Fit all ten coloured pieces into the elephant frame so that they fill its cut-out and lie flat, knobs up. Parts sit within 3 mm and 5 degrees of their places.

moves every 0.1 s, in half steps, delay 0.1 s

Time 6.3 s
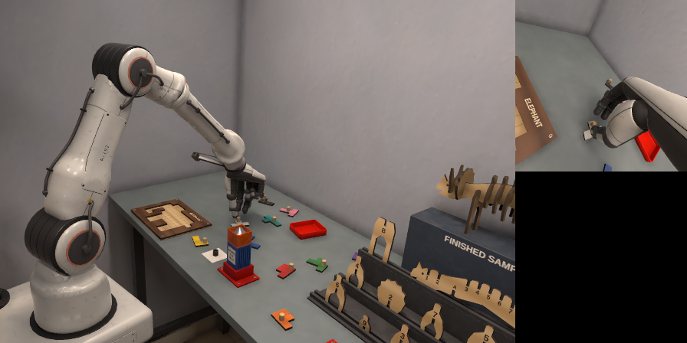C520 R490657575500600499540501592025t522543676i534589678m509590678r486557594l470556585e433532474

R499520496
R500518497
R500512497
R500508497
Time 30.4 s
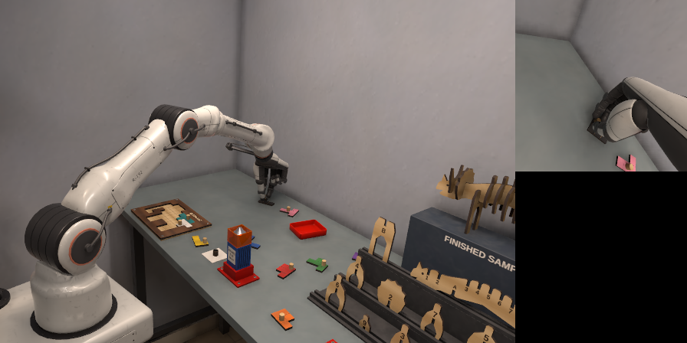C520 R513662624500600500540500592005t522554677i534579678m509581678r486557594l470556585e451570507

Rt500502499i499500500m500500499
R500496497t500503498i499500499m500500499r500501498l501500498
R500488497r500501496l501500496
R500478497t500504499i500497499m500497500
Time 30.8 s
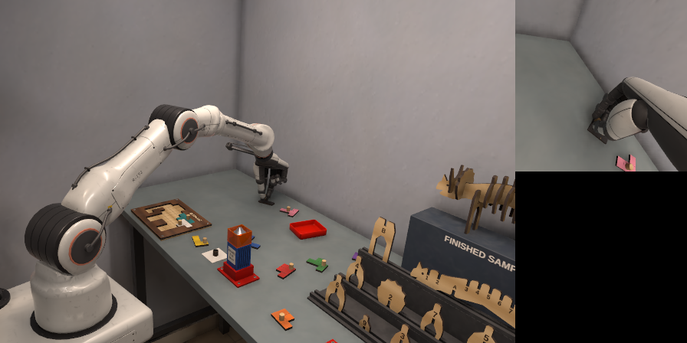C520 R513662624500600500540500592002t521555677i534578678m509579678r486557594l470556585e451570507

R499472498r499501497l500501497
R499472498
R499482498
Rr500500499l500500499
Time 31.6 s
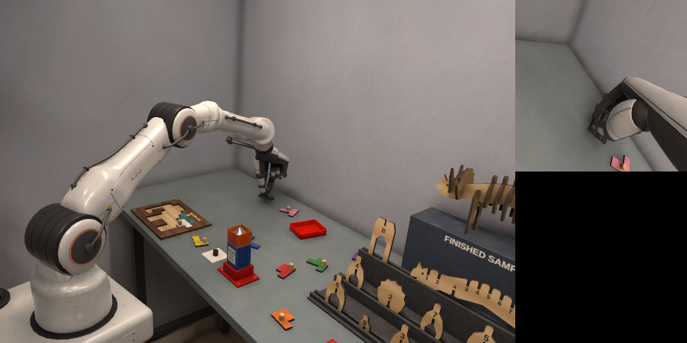C520 R512657624500600500539500592001t521556677i534578678m509578678r486558588l469557579e450568506

R446492455501482502500
R429492443501474502500
R421492435500470500500
R418494431500468500500
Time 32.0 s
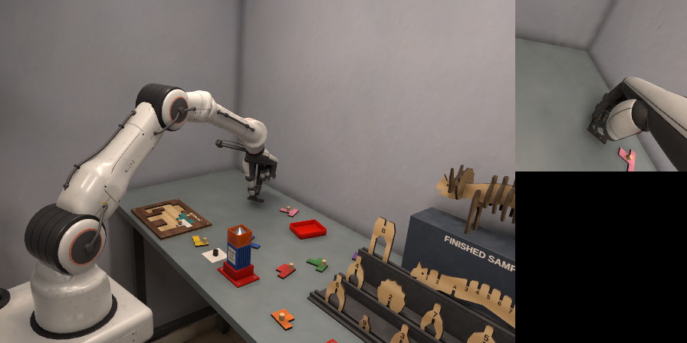C520 R500656614501600501524499597001t521556677i534578678m509578678r486558588l469557579e446556500

R417494433501468502500
R417494433500466503500
R417492433498464504500
R417490433498464504500
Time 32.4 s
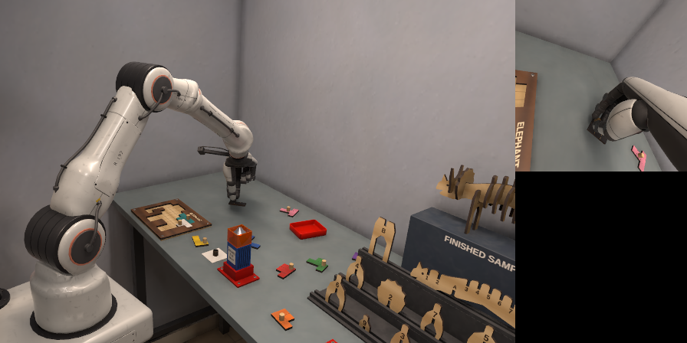C520 R482655600502600502500498600001t521556677i534578678m509578678r486558588l469557579e439543489

R414490432500464503500
R415490434500464503500
R416488435500462503500
R418486434500462503500
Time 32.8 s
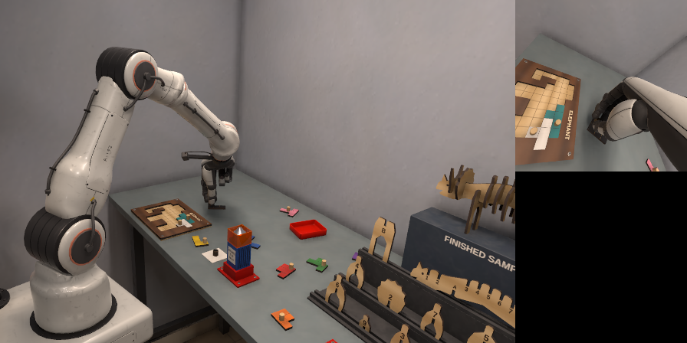C520 R464653586501600503473497596001t521556677i534578678m509578678r486558588l469557579e433535479

R417486433500462503500
R418484434498464504500
R415484434497464502500
R417484433498464501500
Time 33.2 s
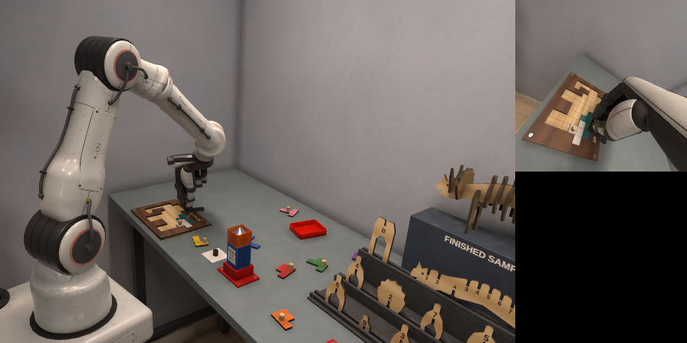C520 R449650574500600505451496587001t521556677i534578678m509578678r486558588l469557579e426529470

R419482433498466501500
R425484437500470503500
R453516461500482503500
R484552485497492502500
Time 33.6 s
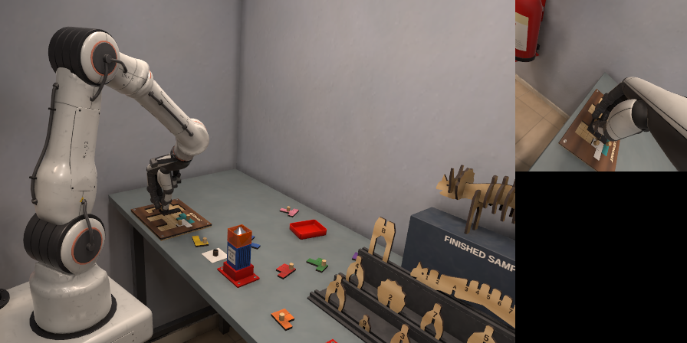C520 R431647560500600506432496573001t521556677i534578678m509578678r486558588l469557579e419525460

R500560497
R503544500
R502522499
hold
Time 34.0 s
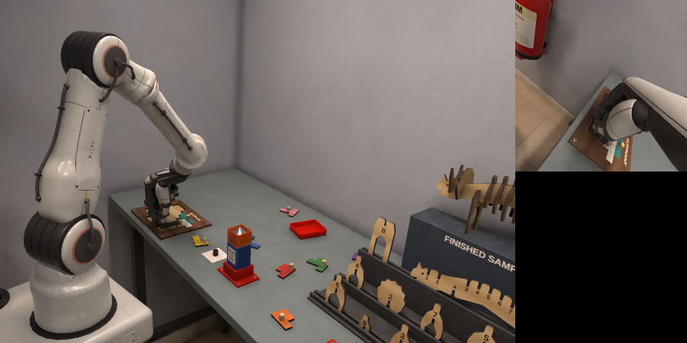C520 R429658558499600504429496570001t521556677i534578678m509578678r486558588l469557579e422527466

hold
hold
R500500497
R500502497503500500500
R500502497
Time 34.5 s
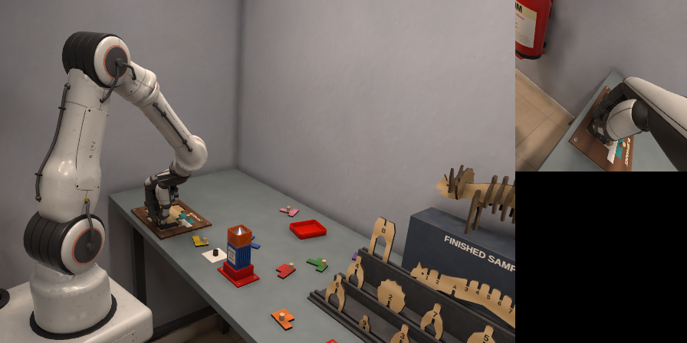C520 R429659558499600504429496570001t521556677i534578678m509578678r486558588l469557579e422527466

R500502497
R500504497
R500504497
R500502497
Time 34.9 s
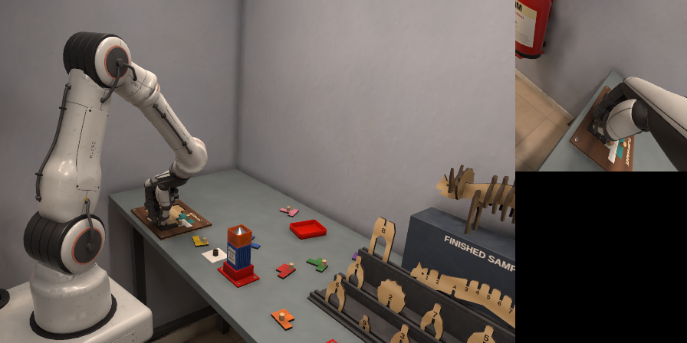C520 R429660558499600505429495570001t521556677i534578678m509578678r486558588l469557579e422527467

hold
hold
R500502497
R499504496498500501500r500500499
Rt500500499i499501500m500502499r500500501l501500501
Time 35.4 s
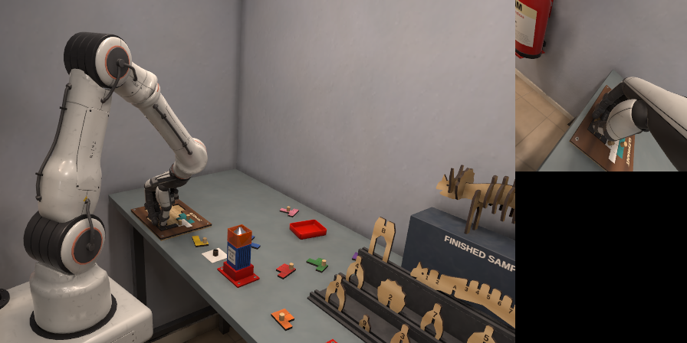C520 R429660558499600505429495570001t521556677i534578678m509578678r486558588l469557579e423528467

Rt500493500i500507500m500507500r500500503l501500502
Rt500489500i501511501m500510500r500501504l500500502
R500496497t500489500i500510500m500509500r500500503l500500502
R502490499t500494500r500500503l500500502
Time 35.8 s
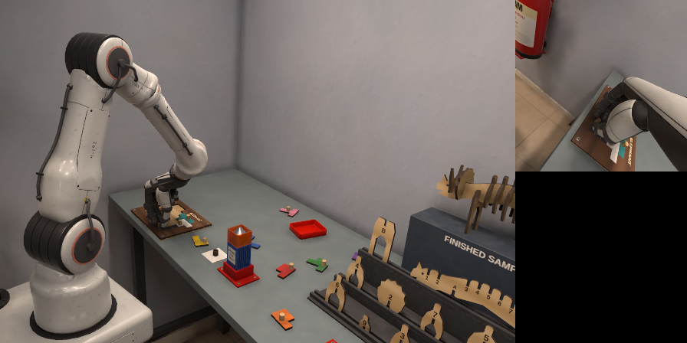C520 R429661558498600504429496570014t521550676i534584678m509585678r486558590l469557581e423528468

R502482499r500499502
R499474498r500499502l501499502
R503472500500502500500
R526478508500510500500
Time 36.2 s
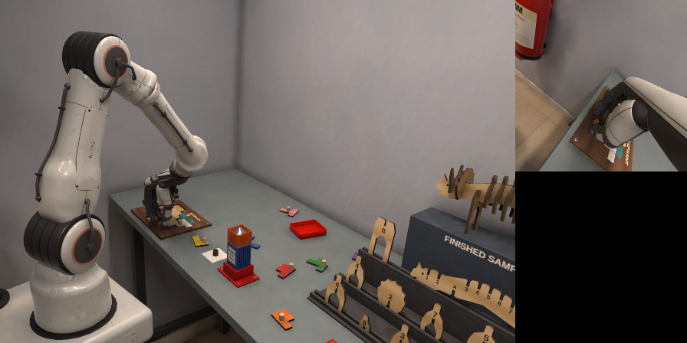C520 R429659558498600504429496570025t521544676i534590678m509590678r486557593l469557583e422527466

R552486519498518501500
R573492527498524501500
R587494532497528500500
R594494535497532500500
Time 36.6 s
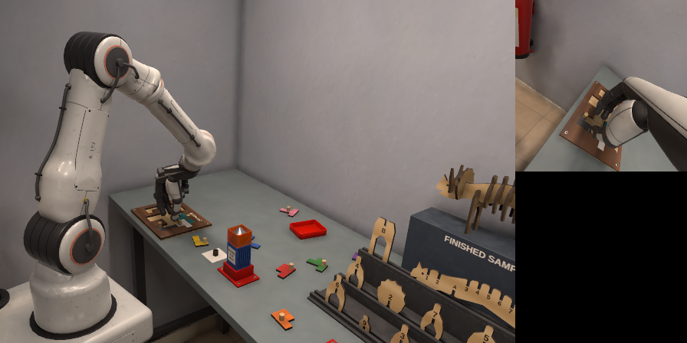C520 R439654562498600504438496578025t521543676i534590678m509590678r486557594l470556584e424527466

R595496536500534500500
R595498536502532499500
R598496537500532497500
R596496535499532498500
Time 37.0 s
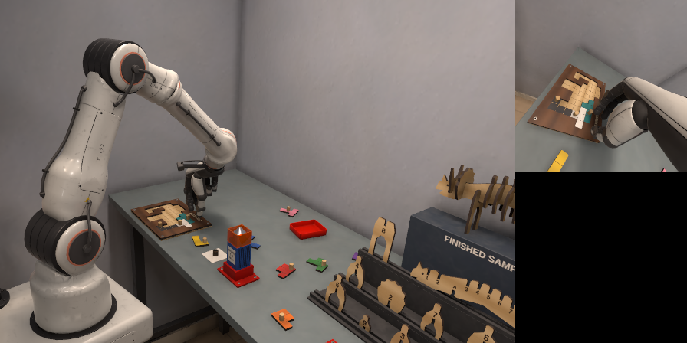C520 R459654570498600502459497591025t521543676i534590678m509590678r486557594l470556584e431531471

R595498536500532497500
R593498537500534497500
R595498536500534497500
R596498535500534497500
